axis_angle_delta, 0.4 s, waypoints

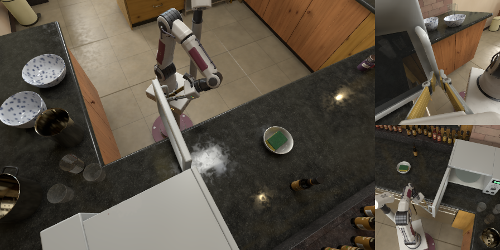R 247 186 1155, 46 -70 -54, -84 -55 0, 12. Camera 715 559 2050, -38 -20 -90, -51 86 3

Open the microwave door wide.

position: 0.0 0.0 -0.1; rotation: 0.57 0.14 0.81 0.7; gripper: 3.7
